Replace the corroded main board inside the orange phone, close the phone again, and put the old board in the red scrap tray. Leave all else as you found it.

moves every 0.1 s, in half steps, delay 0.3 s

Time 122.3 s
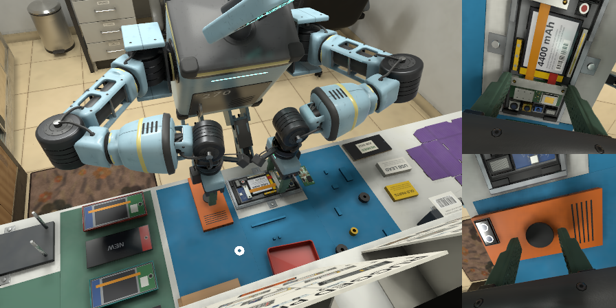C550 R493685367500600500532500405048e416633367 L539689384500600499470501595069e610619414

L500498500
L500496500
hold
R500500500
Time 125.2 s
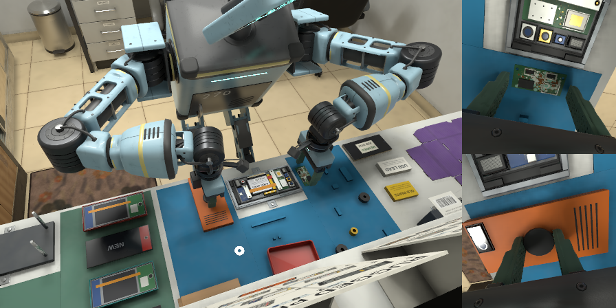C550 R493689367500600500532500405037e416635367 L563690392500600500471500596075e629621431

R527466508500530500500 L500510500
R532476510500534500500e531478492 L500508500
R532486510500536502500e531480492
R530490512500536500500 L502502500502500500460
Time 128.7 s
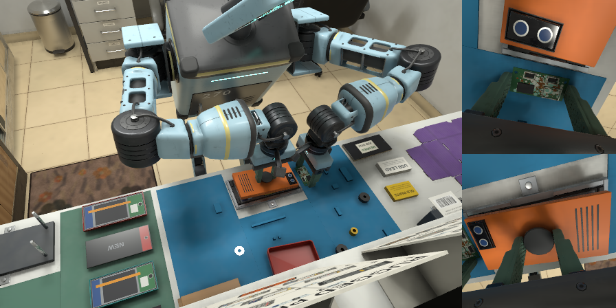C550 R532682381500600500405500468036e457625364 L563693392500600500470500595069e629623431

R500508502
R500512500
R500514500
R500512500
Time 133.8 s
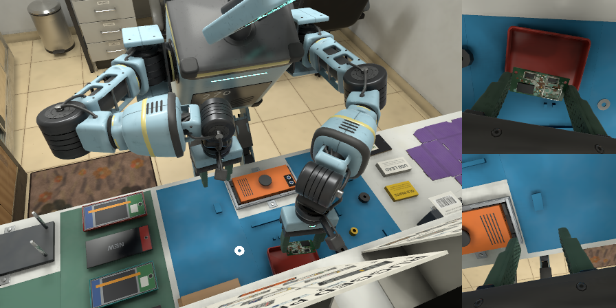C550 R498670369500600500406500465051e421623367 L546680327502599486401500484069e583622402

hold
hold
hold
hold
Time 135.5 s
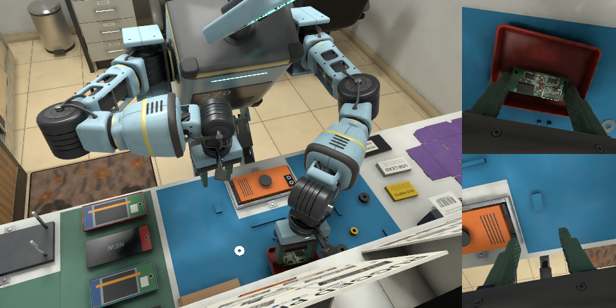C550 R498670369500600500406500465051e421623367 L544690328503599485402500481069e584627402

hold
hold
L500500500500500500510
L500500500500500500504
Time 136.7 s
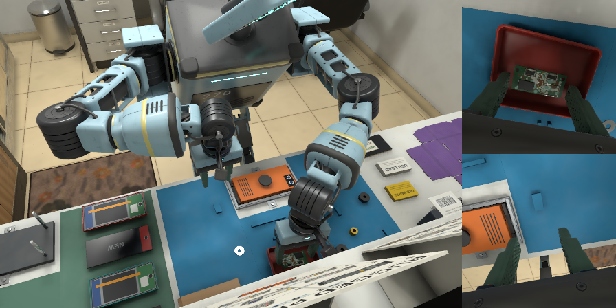C550 R498670369500600500406500465051e421623367 L545687328503599485402500481073e583624402

L515424534502500502500
L522436556506500501500e551452529
L530460571508500501500e564458536
L535482580508500503500e572470538
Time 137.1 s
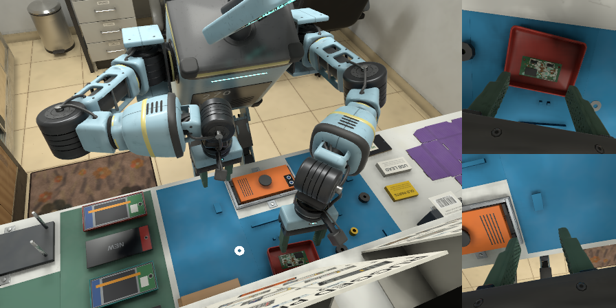C550 R498670369500600500406500465051e421623367 L546672332503599485402500481073e588616405

L538496586510500503500
R500500500 L538500588510500503500
L536502588508500503500
L536502588508500501500
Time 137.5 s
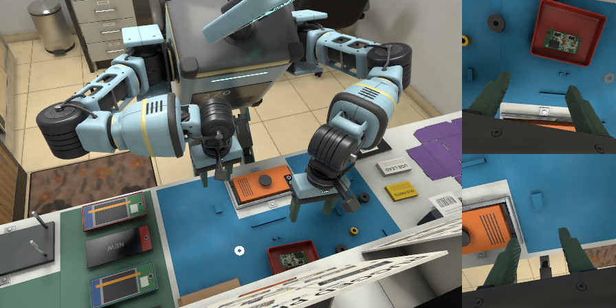C550 R498670369500600500406500465051e421623367 L554666348502600490402500481073e603609413

L536504586510500501500e557492549
L536510584510500503500e553496549
Re502492502 L530516569508500503500
L520522546
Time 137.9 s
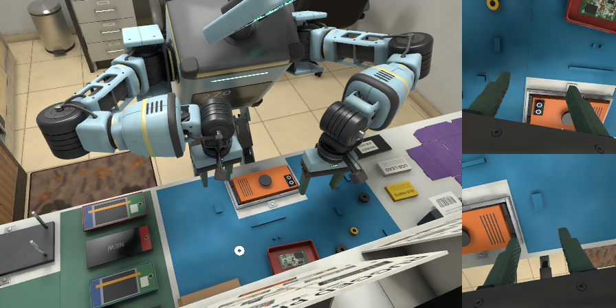C550 R498670369500600500406500465051e421623367 L562667366501600496402500481073e617608424

L509518523
L503510510502500500500
hold
hold
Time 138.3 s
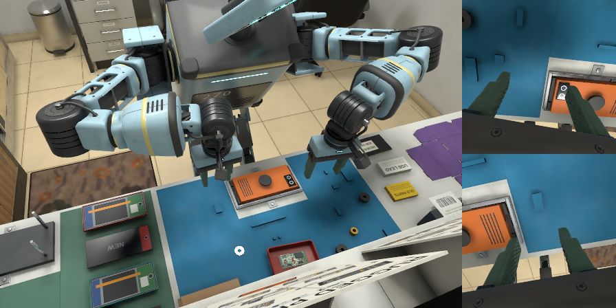C550 R498670369500600500406500465051e421622367 L567670377500600499402500481073e624609430

hold
hold
hold
hold
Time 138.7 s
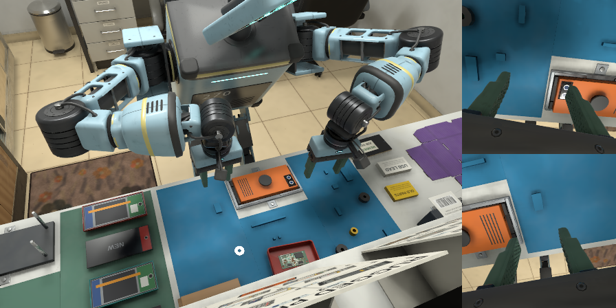C550 R498670369500600500406500465051e421622367 L567670377500600500402500481073e624609431

hold
hold
hold
hold
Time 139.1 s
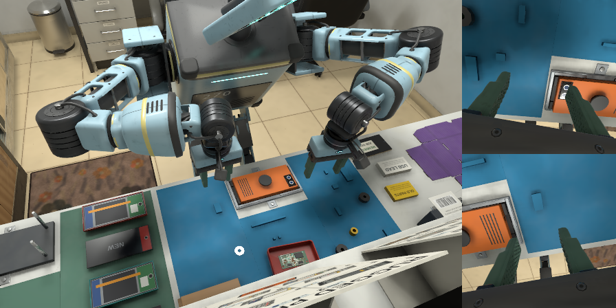C550 R498670369500600500406500465051e421622367 L567670377500600500402500481073e624609430

done
